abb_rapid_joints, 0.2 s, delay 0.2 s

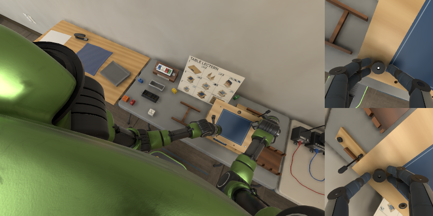R joints 13 7 82 -19 -34 -144, 625 -362 949, 34 0 -94, -77 57 -28, 33, tips 0 -25 145, 12 25 147, -12 25 147. L joints -44 4 78 11 -33 141, 462 -123 890, 34 0 -94, 32 -94 12, 33, tips 0 26 145, 12 -24 146, -12 -24 146. Torso joints 810. Base. Camera 85 28 1792, 36 21 -91, 50 -87 0
T_ROB_R: MoveAbsJ [13.5,6.9,82.0,-19.2,-33.5,-143.6], vmax, fine, tool0;
T_ROB_R: g_MoveTo 32.7;
T_ROB_R: Set_thumb [0.0,-25.3,145.3];
T_ROB_R: Set_index [11.5,24.5,146.6];
T_ROB_R: Set_middle [-11.5,24.5,147.0];
T_ROB_L: MoveAbsJ [-44.5,3.6,78.0,11.0,-32.6,141.0], vmax, fine, tool0;
T_ROB_L: g_MoveTo 32.8;
T_ROB_L: Set_thumb [0.0,26.0,145.2];
T_ROB_L: Set_index [11.5,-24.0,146.2];
T_ROB_L: Set_middle [-11.5,-23.7,146.0];
Set_torso [809.6];
Set_base [0.0,0.0,0.0];

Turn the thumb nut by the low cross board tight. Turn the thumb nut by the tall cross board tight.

T_ROB_R: MoveAbsJ [13.4,6.9,81.9,-19.6,-33.4,-143.2], vmax, fine, tool0;
T_ROB_R: g_MoveTo 25.9;
T_ROB_R: Set_thumb [0.0,-20.3,145.3];
T_ROB_R: Set_index [11.5,19.5,146.6];
T_ROB_R: Set_middle [-11.5,18.5,147.0];
T_ROB_L: MoveAbsJ [-44.7,3.7,78.1,10.2,-33.0,141.7], vmax, fine, tool0;
T_ROB_L: g_MoveTo 27.6;
T_ROB_L: Set_thumb [0.0,22.1,145.2];
T_ROB_L: Set_index [11.5,-20.0,146.2];
T_ROB_L: Set_middle [-11.5,-19.7,146.0];
Set_base [0.1,0.0,0.0];
